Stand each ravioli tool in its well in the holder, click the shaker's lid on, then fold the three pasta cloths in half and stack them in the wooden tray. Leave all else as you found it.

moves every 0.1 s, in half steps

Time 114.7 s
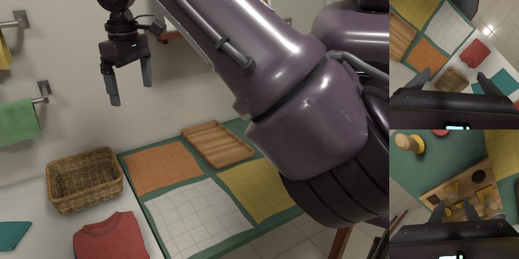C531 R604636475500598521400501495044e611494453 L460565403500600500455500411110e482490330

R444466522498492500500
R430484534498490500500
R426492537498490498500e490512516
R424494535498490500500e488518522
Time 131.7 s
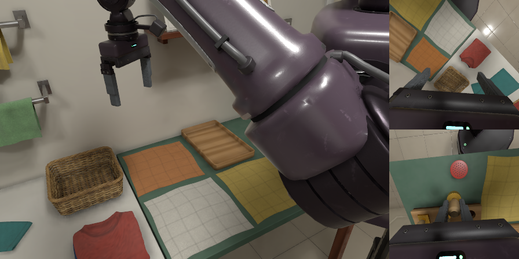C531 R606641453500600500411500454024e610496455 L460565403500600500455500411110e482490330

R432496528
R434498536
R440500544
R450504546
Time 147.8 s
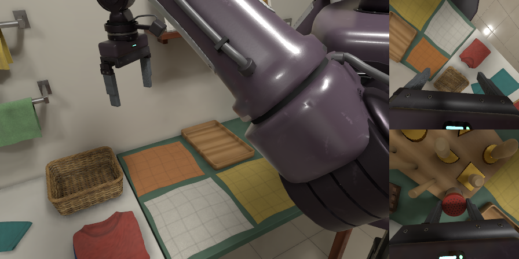C531 R570646497500600500470500405054e601513468 L460565403500600500455500411110e482490330

hold
hold
hold
hold
R502502496500500500515
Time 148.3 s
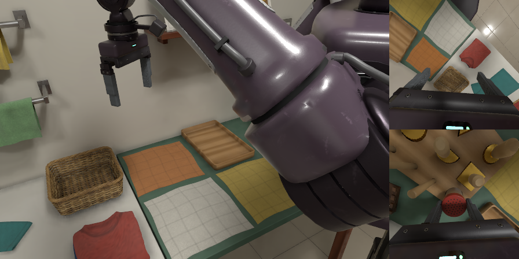C531 R570646497500600500470500405053e601514468 L460565403500600500455500411110e482490330

R504504496
hold
R502502494
hold
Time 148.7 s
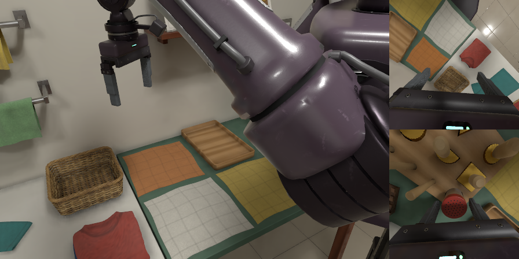C531 R570647497500600499470499405068e602514468 L460565403500600500455500411110e482490330

R502496496500500500500
hold
hold
R502486498
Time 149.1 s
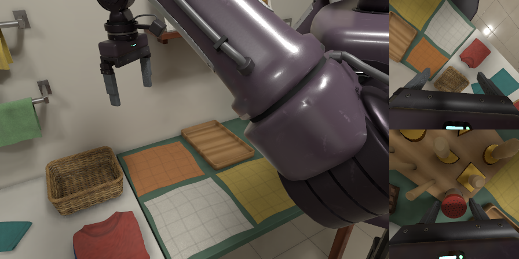C531 R570647497500600499470499405068e602514468 L460565403500600500455500411110e482490330

R502470498500500500497
R500454496
R500446496
R500452498
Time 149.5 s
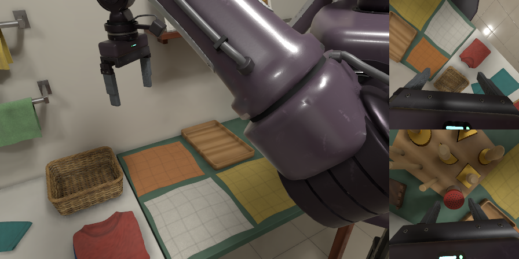C531 R570637497500600500470499405065e601506465 L460565403500600500455500411110e482490330

R500466498
R500482498
hold
R502498498
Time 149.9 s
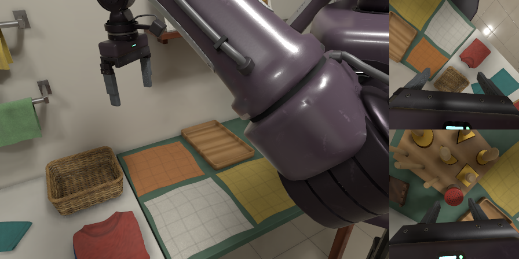C531 R570634497500600499470499405065e602503463 L460565403500600500455500411110e482490330

hold
hold
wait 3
R500498496
hold
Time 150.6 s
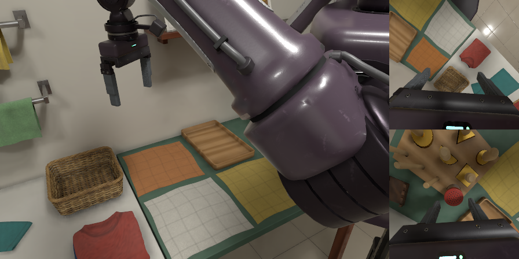C531 R570634497500600499470499405065e602503463 L460565403500600500455500411110e482490330

hold
R502496498
hold
Re522520504
Re540534504
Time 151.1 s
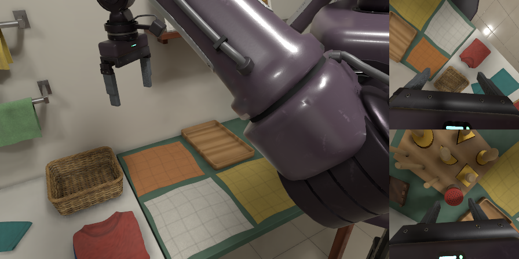C531 R570634497500600499470499405065e604504463 L460565403500600500455500411110e482490330

Re540538502
Re536538502
Re532538502
Re528538502
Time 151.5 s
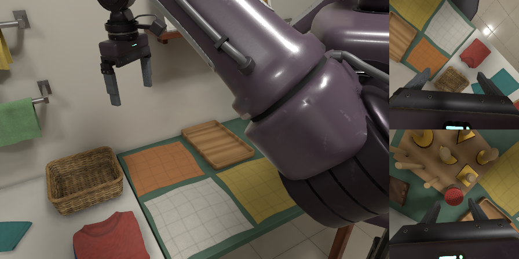C531 R570633497500600499470499405065e612511463 L460565403500600500455500411110e482490330

Re526538502
Re522536502
Re522536500
Re518534500
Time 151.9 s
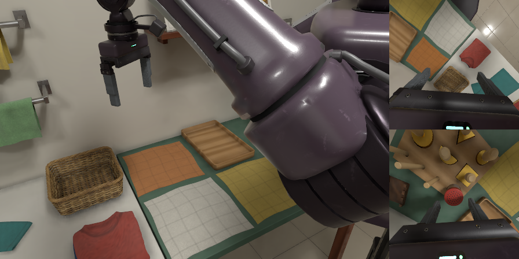C531 R570634497500600499470499405065e618517462 L460565403500600500455500411110e482490330

Re516532500
hold
Re504516502
hold
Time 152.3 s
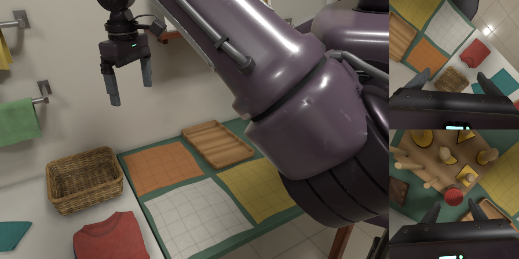C531 R570634497500600499470499405065e621521462 L460565403500600500455500411110e482490330

hold
R494500498502492498500 L504508500502502502500
R486500500504482496500 L506518504502504502494e500504506
R478502500506474496500 L506528510504506502500e498508508
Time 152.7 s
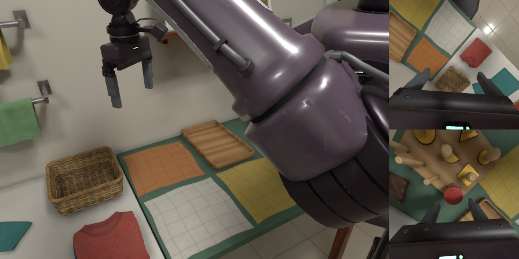C531 R568634497501600501477501403065e620523463 L460567404499600501454500411110e482491330

R474502502508468496497 L506536514504508504490
R472502502508466494500 L508540514504510506500
R470502500508466494500 L510540514506510506496
R470502500508466494500 L510540514506510504500
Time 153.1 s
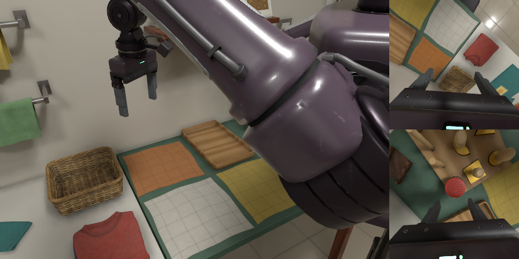C531 R562635498504600507502507400062e617528465 L462576408496600504448501415097e479494330

R470502502508464494497 L508540512506510504496
R470502502508464494500 L508538514506510504500
R470502502508466494500 L510540516506508504496
R470502502508466494500 L510540516504508506500
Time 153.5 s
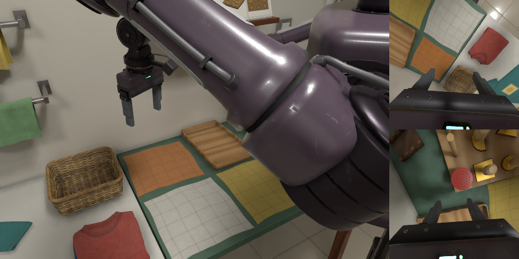C531 R555636499506599514529512405059e614535468 L463585412493599508442503419089e477498332

R470502502508466494497 L508540514504510506496e488532516
R470502502508466494500 L508540514506510504500
R470502502508466494500 L508538512506508504497
R470502502508464494500 L508538514506510504500
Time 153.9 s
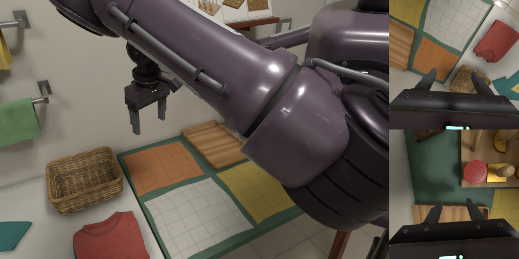C531 R548637500506598521554515417056e610541469 L465594416490599512436503423082e474504334

R470502502508464494500 L508538514504510504496
R468502504508466494500 L508540514504508506500
R468504508508466494497 L508540516506508506496e492538516
R468506508508466494500 L510540516506510504500
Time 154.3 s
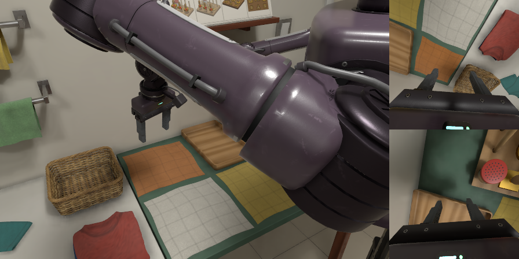C531 R541637501504596527573516433056e607547470 L466603419488598515431503428074e473510337

R468506508508466496500 L508538514506510504496
R468504508508466496496 L508538514506510506500
R470504508508466494500 L510538514506510506496
R468506508508464494500 L510538514504510504500
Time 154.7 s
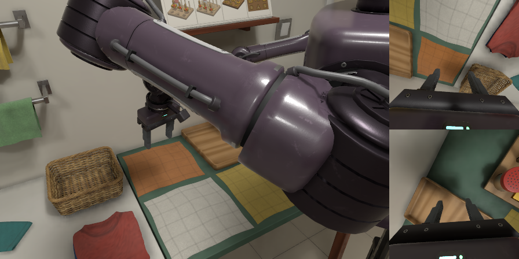C531 R533639504500594534590515459052e604551471 L468613424485597521425503434066e472516340

R468506508508464494497 L508538514504508504496
R468506508508466494500 L508540514506508504500
R468504508508466496500 L508538516506510506497
R466504508508466496500 L508538516506510506500
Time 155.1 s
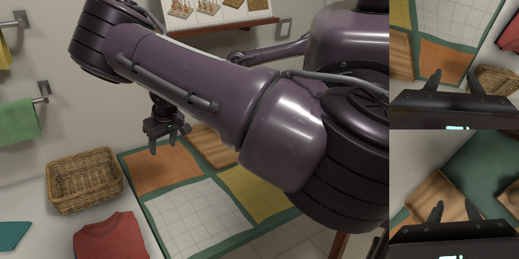C531 R527641506495592538598513482049e601554471 L470621427484596525421503439059e473522343

R468504508508466494500 L510538514506510504496e500542514
R466506506508464494500 L510538514506508504500e496554510
R468506506508464494497 L508540514504508504496e500552510
R468504506506466494500 L508540514504510504500e502548508
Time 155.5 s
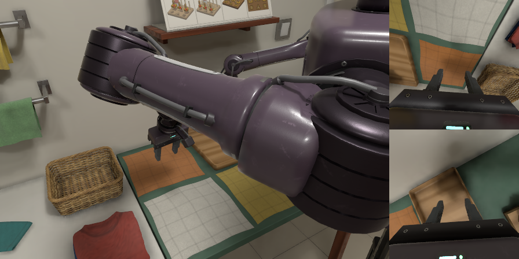C531 R519643508489590541599508509049e598557471 L471630431483594529417502444051e472531345

R466504508506466496500 L510538516506510506496e502550508
R468504508508464496496 L508538514506508506500
R470506506508466494500 L508538514506508504500
R474504504506472496500 L508528512504508504500
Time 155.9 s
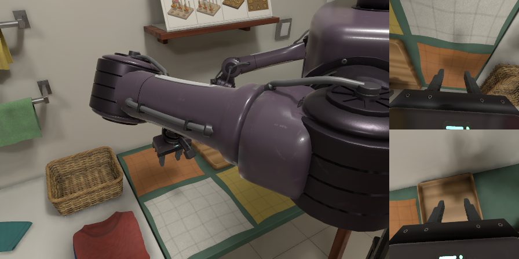C531 R511645510481589542592502539045e596558471 L473640436481592534413501451047e473540346

R482502502504480498500 L506520508502506504500e510524510
R492498500 Le504516502
R498496496502498500500 L502502496502500500500
R500496496
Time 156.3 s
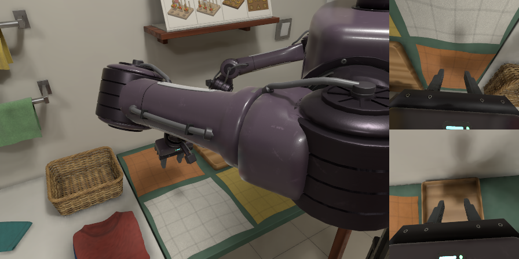C531 R508645511478588542588500547045e595559471 L474643437481591536411500454047e474543347

hold
hold
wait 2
L502496496
hold
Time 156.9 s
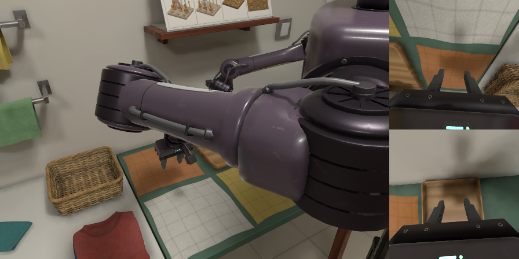C531 R508645511478588542588500547045e595559471 L474643437481591536411500454047e474543347

L500496496
hold
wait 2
L502498496
R500498494 L502498494 B500499500
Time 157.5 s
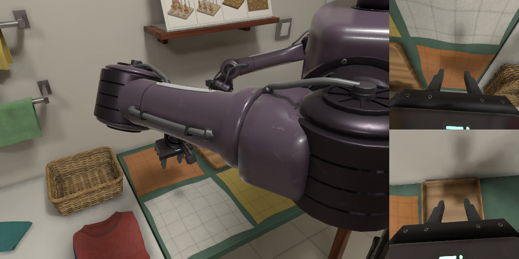C531 R508645511478588542588500547045e595559471 L474643437481591536411500454047e474543347

R500498490 L500498490 B501497500
R500498488 L500498488 B501496500
R498498488 L498498488 B501495500
R498498486 L498498486 B502494500
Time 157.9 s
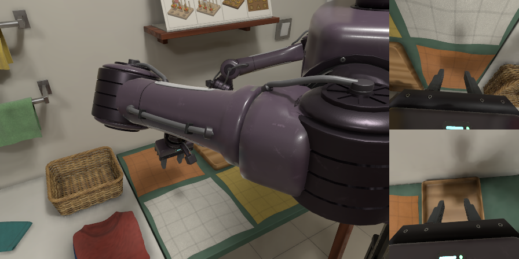C531 R508645511478588542588500547045e595559472 L474643436481591536411500454047e473542347

R498496482 L498498482 B503492500
R498498478 L496500478 B503491500
R496498478 L496500476 B502490500
R496498476 L496498474 B503489500
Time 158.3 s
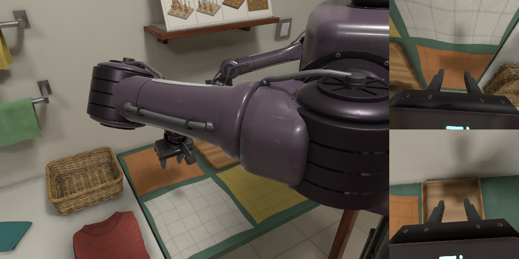C531 R508645511478588542588500547045e596559476 L474643436481591536411500454047e471542347

R496496472 L496498472 B503488500
R496498472 L494498472 B503488500
R496498470 L496500470 B504487500
R496498468 L496498468e490492484 B504486500
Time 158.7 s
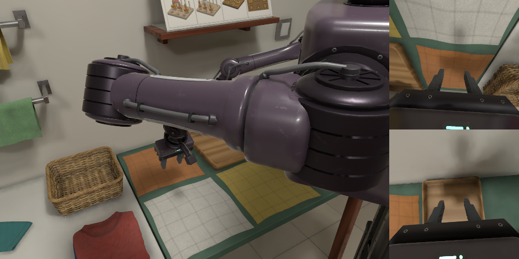C531 R508645510478588542588500547045e596560481 L474643436481591536411500454047e469541348

R494498468 L494498468e488490482 B504485500
R494498468 L494498468e488492480 B504485500
R494496466 L494498466 B505484500
R494498464 L494498464 B505484500
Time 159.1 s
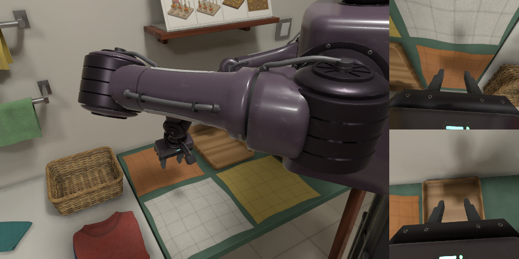C531 R508645510478588542588500547045e597562488 L474642436481591536411500454047e467539350

R494498466 L494500464 B504484500
R494498464 L494500464 B504484500
R494498464 L494498466 B504485500
R494498464 L494498466 B505485500
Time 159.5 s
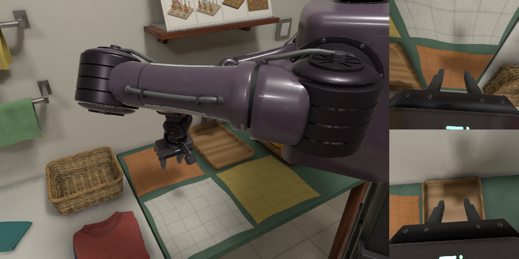C531 R508645510478588542588500547045e596564495 L473642436481591536411500453047e466538351

R494498466 L494500466 B504485500
R494498468 L494500466e492492482 B504485500
R496498470e484506500 L496498468 B504485500
R496498470 L496496470 B504486500
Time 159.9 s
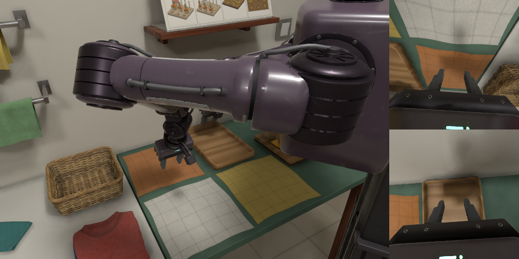C531 R508645510478588542588500547045e595566501 L474642436481591536411500454047e466536352

R494498472 L494498470 B504487500
R496498470 L496500472 B504488500
R496498472 L494500474 B503488500
R496498476 L496500476 B503489500
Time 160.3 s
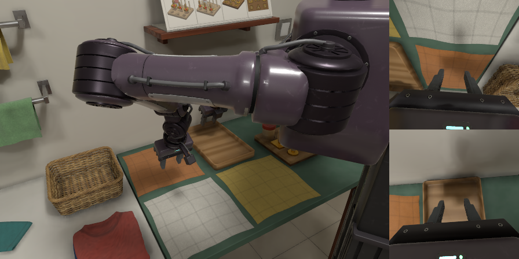C531 R507645510478588542588500547045e594568506 L473643436481591536411500454047e465535353

R498498480 L498498478 B503490500
R498498482 L500498480 B502492500
R498498482 L498498482 B501493500
R498496484 L496498484 B502494500
